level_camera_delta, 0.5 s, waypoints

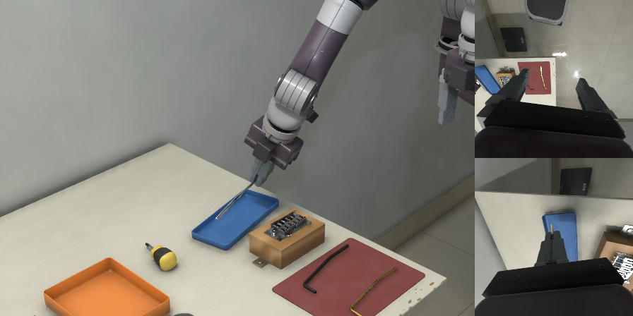R 26 771 1341, -29 92 26, 78 39 -50, 4. L 361 568 1133, 0 100 0, 54 0 -84, 94. Camera 849, -1 48 88, 100 2 0

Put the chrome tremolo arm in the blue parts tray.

R501532500495499503496 L500500500
